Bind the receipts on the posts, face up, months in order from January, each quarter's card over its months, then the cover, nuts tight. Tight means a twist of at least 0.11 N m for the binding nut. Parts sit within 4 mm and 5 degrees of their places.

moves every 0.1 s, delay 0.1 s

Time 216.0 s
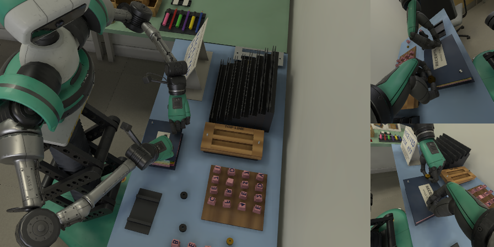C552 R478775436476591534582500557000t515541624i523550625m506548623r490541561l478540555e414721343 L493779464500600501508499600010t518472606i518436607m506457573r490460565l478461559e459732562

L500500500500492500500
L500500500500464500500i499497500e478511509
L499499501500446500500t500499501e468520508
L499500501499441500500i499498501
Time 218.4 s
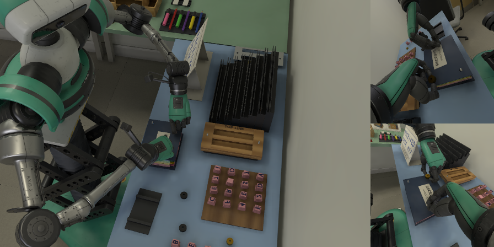C552 R478775436477591534582500557000t515541624i523550625m506548623r490541561l478540555e414721343 L493779465500600501478499598012t517473606i518434607m507457570r490460562l479461556e453736563

L499500500499440499500i499499500m500500503e469530491
R499507498 L500499500500439499500m500500503r500500502
Rt501503499 L501499500500437499500t501497500i500502500m500500503r500500503l500500502
L501499500500436499500t500495500i500504500
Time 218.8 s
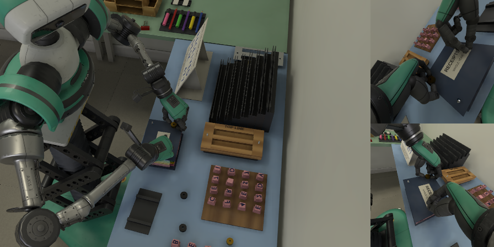C552 R478775436477591534582500557000t515541624i523550625m506548623r490541561l478540555e414721343 L493779465499600500412499548012t517473606i517434607m507457573r490460564l478461558e442749555

L499499500500440499500i500504501
L499499499501461499500t500500499i500499500
L500500498501488499500t501498499i500501499m500500498r500500499l501500499
L502500499502522500500t501495497i501504497m500500497r500500497l501500497
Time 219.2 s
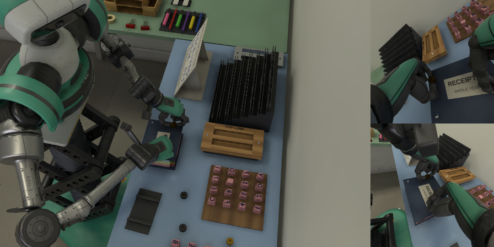C552 R478775436477591534582500557000t516541624i523550625m506548623r490541561l478540555e414721343 L493779465500600499400500494009t517471606i518436607m507457574r490460566l479461559e438758540

L502501500502547500500t501494498i501505498m500500497e511474547
L502500500501560500500t501494498i501505498m500500497r500500497l501500497
L501500499500563501500t500495498m500500497r500500497
L501500498500562501500t500493498i501506498m500500497r500500497l500500498
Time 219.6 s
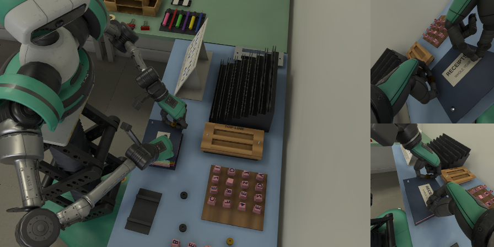C552 R478775436477591534582500557000t516541624i523550625m506548623r490541561l478540555e414721343 L493780465500600502423499564007t518469605i518438606m507457570r490460562l479461555e444746558

Rt500504499 L502500498499561501500t500494499i501505499
L502500498499560501500t500498499i500502499m500500501r500500501
L502500499499558501500t500501500i500499500l500500501
L502499498499541501500t500502500i500499500
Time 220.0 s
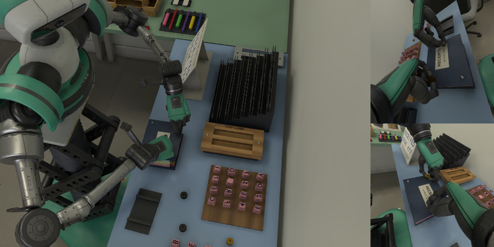C552 R478775436477591534582500557000t515541624i523550625m506548623r490541561l478540555e414721343 L493779465501600502497498600007t518469606i518437607m507457569r491460561l479461555e455735561

L502499498499517501500t499503500i500499500
L500500500499485501500i500498500
L500500501500459501500t500501499e479505513
L499500501500445500500
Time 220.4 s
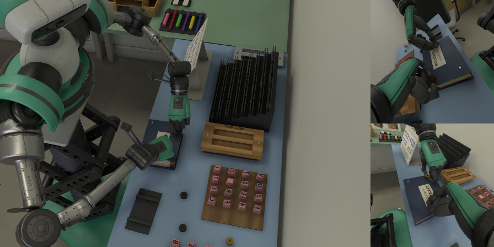C552 R478775436477591534582500557000t515541624i523550625m506548623r490541561l478540555e414721343 L493780465500600501486499599011t518472606i518435607m507457570r490460562l479461555e454736562

L499499500499441499500t500501500m500500502r500500502l500500502
L499499499499439499500i499499501m500500503
L500499499499438499500t499500501m500500504r500499504l500500504
L500499500500437499500t500496501i500504501
